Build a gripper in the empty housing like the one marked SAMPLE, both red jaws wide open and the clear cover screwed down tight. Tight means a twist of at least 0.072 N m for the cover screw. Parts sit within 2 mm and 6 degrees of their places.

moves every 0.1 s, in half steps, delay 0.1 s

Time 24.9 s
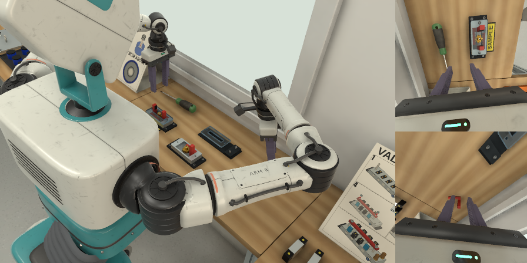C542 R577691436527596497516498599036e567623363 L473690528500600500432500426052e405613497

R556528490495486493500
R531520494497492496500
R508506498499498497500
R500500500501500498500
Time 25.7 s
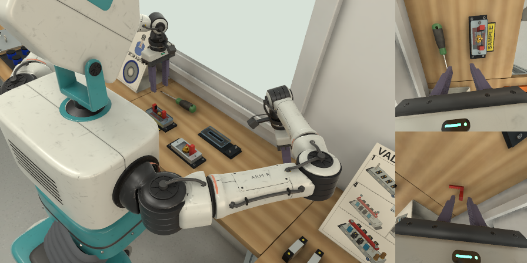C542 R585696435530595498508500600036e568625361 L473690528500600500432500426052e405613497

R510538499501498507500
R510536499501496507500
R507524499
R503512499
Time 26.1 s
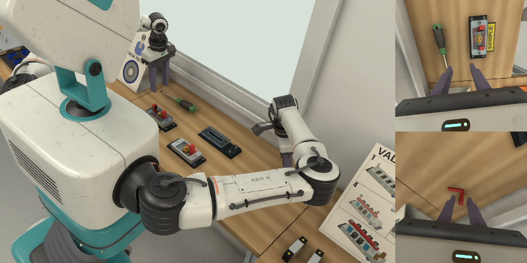C542 R587703434526597499507500600036e568628361 L473690528500600500432500426052e405613497

R500504500
hold
R500500500500500500464
R500500500
hold
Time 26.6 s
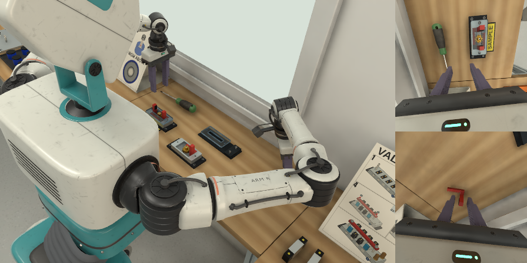C542 R587704434526597499506500600029e568629361 L473690528500600500432500426052e405613497

hold
hold
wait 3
R490462501e500476500 Le500500500
R481426501
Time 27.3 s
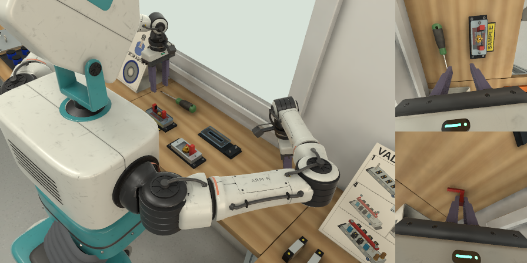C542 R587703434526597498507500600012e568627361 L473690528500600500432500426052e405613497

R475408500
R470416501
R449440513499490502500
R419468526499478502500
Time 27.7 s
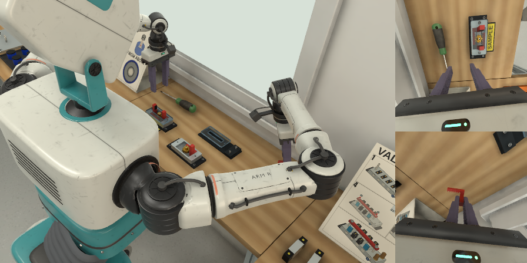C542 R581685435526597499506499600012e567619361 L473690528500600500432500426052e405613497

R394482535499470502500
R378488540498466504500
R372494542498464504500
R372498542499464502500
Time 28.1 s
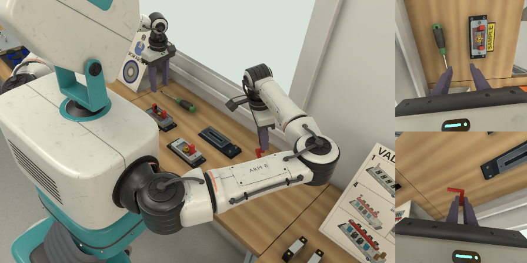C542 R557681443524597504482500598012e564617371 L473690528500600500432500426052e405613497

R372500542502464501500
R372502542502464501500e463492567
R369506542499464502500e457494570
R372510542500464500500e449496572
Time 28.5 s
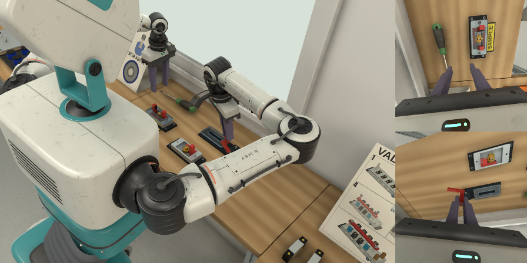C542 R529681452522597511456500590012e556616386 L473690528500600500432500426052e405613497

R379514541503466499500e447504567
R391518536503468499500
R412528527500474500500
R437540520500482500500
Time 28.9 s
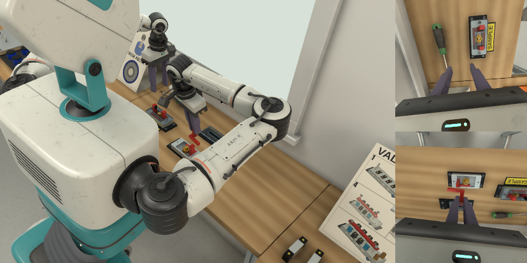C542 R504685461520597516436501576012e544618400 L473690528500600500432500426052e405613497

R468552512
R491558504502498501500
R500538500
R501512498
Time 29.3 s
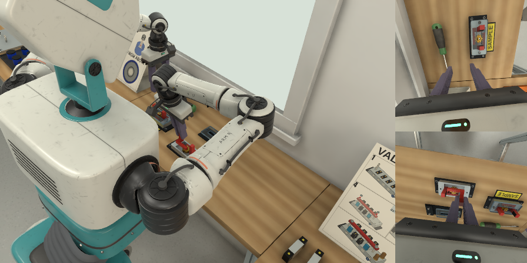C542 R498696463519597517431501573012e542623402 L473690528500600500432500426052e405613497

hold
hold
R500504500500498500500
R500508500
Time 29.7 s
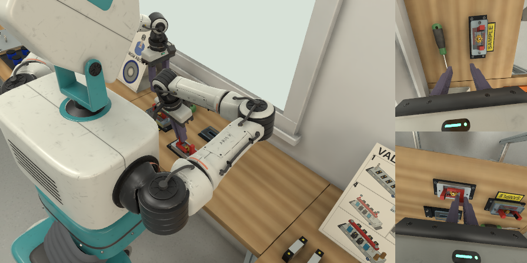C542 R498697463519597518431500572012e542623402 L473690528500600500432500426052e405613497

R501508498
R500506500
R497504501
R496502500
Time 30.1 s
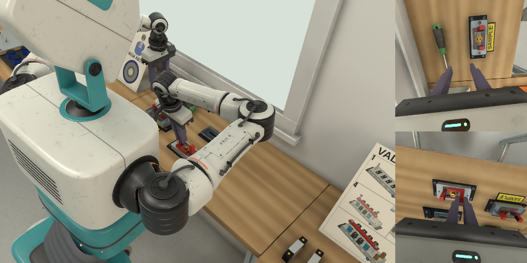C542 R498698463519597518431500572012e542624402 L473690528500600500432500426052e405613497

R496502500
R498502499
R500502500
hold
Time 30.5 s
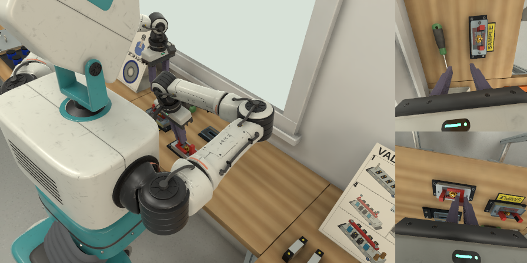C542 R498698463519597518431500572012e542624402 L473690528500600500432500426052e405613497

R500502500
hold
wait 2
R500506500
R500512500
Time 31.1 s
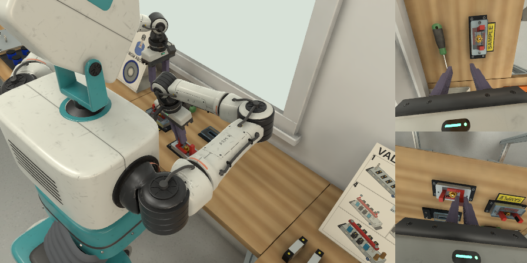C542 R498699463519597518431500572012e542625402 L473690528500600500432500426052e405613497

R500510500
hold
hold
R500500500500500500516
hold
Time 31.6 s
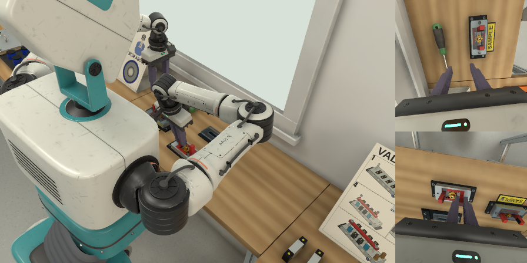C542 R498701463519597518431500572012e542625402 L473690528500600500432500426052e405613497

hold
hold
hold
hold
R493462492
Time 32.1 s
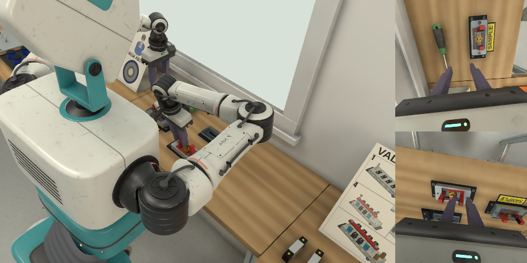C542 R498701463519597518431500572028e542625402 L473690528500600500432500426052e405613497

R492428489501508503540
R522438505502544513540
R558470527504582523540
R577490538502602526540
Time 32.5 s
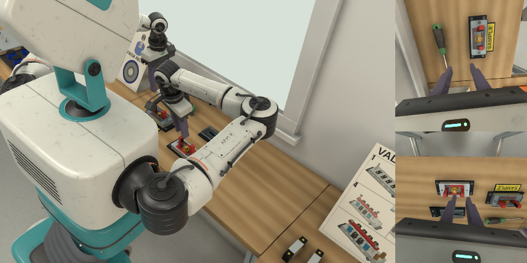C542 R502689464515598514457493590047e544621400 L473690528500600500432500426052e405613497

R577500538500604525525
R577504538499606522500
R577510538497606519500
R571520537494602515500
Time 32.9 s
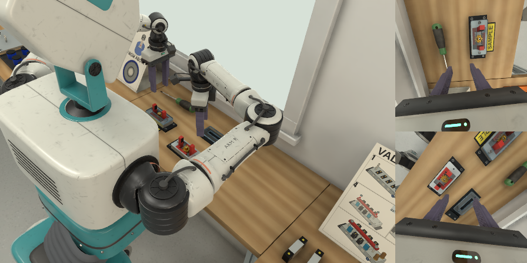C542 R519690472505600504537494593072e545625400 L473690528500600500432500426052e405613497

R562532532494590511500
R540546519497554505500
R516552509500518500500
R503534504
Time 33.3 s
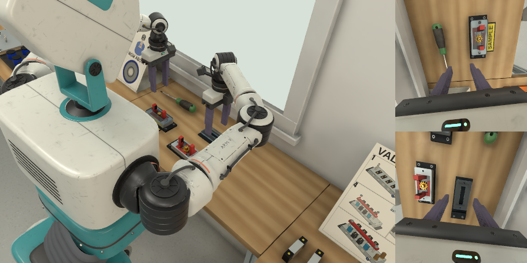C542 R528699476500600499573501568072e541630403 L473690528500600500432500426052e405613497

hold
R500500500
hold
R500504500
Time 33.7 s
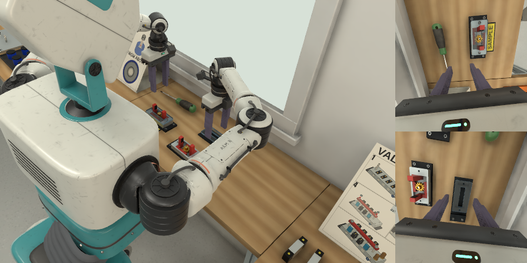C542 R528700477500600500572500569072e541630403 L473690528500600500432500426052e405613497

R502520501
R502536501
R500532500
R500516500502500501500
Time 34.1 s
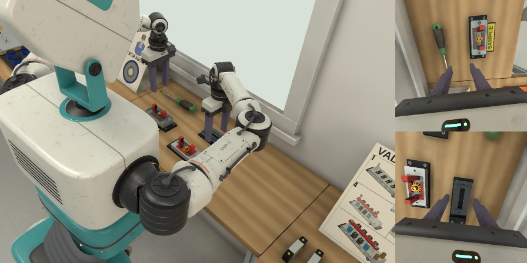C542 R529706477500600500572500569072e541633403 L473690528500600500432500426052e405613497

hold
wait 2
R500500500500500500460
R500500500500500500460
R500500500500500500460
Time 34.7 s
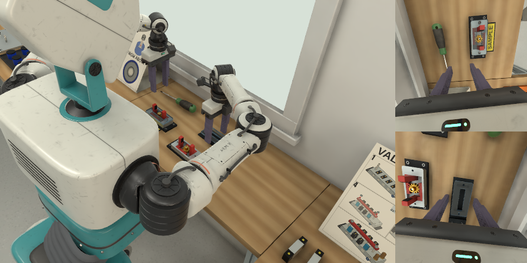C542 R529706477500600501572499569072e542634402 L473690528500600500432500426052e405613497

R500500500500500500460
R500500500500500500460
R500500500500500500490
R500500500500500500490
R500500500500500500490
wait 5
R500470500
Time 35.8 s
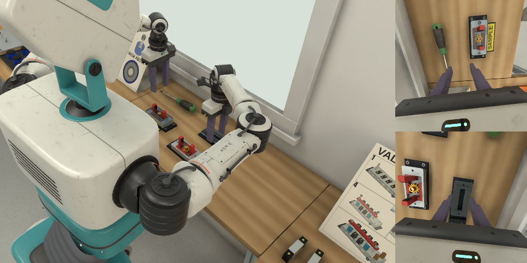C542 R529706477500600501572499569051e541634402 L473690528500600500432500426052e405613497

R500440500
R500428500
R494434494
R466450475497500501500
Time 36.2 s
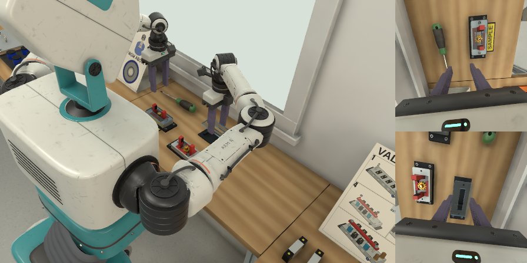C542 R528692476500600501572499569051e543627402 L473690528500600500432500426052e405613497

R435470453
R416490438
R411504433
R417518436
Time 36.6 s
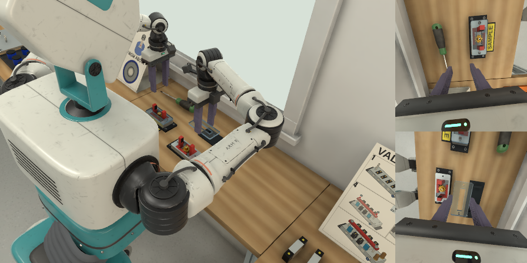C542 R512689464501600501572499569051e547625398 L473690528500600500432500426052e405613497

R429526447
R456520469
R483508489
hold
